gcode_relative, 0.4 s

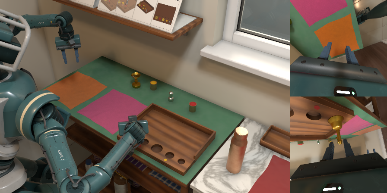R 346 -351 108, 60 59 -54, -70 71 0, 30. L 429 101 210, 1 0 -100, -78 62 -1, 44. Base. Camera -374 -1018 983, 62 51 -60, 63 -78 -2

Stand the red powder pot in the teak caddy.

T1 G91 G1 X63.9 Y-24.0 Z37.2 A-3.6 B5.8 C-10.8 S36.2
